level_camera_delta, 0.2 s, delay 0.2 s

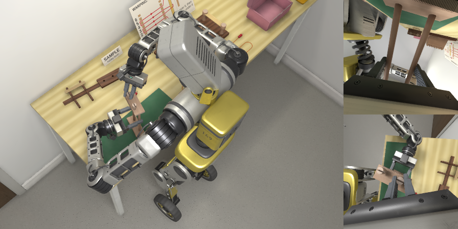R -100 1285 748, -19 91 -38, -90 -1 43, 17. L -71 1433 733, 88 0 47, -47 0 88, 72. Base. Camera 1557, 6 89 46, 100 -6 0

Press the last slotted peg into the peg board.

R500512500500500500491 L500499500500500500492 B500500500
